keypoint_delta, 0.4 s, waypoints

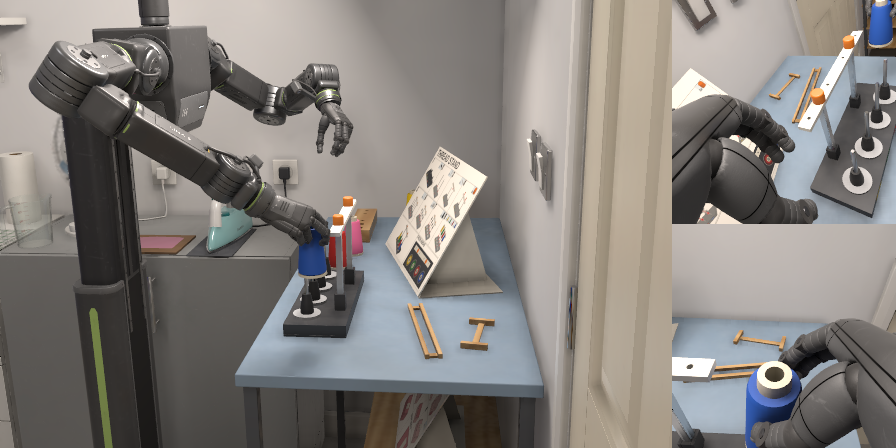R -58 382 1361, 27 78 56, 91 -1 -42, 36, tips 13 14 104, 20 62 105, 6 63 105, -8 35 47, -18 35 43. L -28 294 1807, -25 94 -23, -67 0 74, 40, tips 13 -13 104, 20 -66 105, 6 -65 106, -8 -34 55, -18 -32 50. Base. Camera 1449, -1 25 97, 100 3 0

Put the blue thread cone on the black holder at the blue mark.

R480482535492500495470501517t501512498i499494499m500494498r500499500l500500500 L500500500502500497496500504t500499500i500501500r500500499l500500499 B500500500
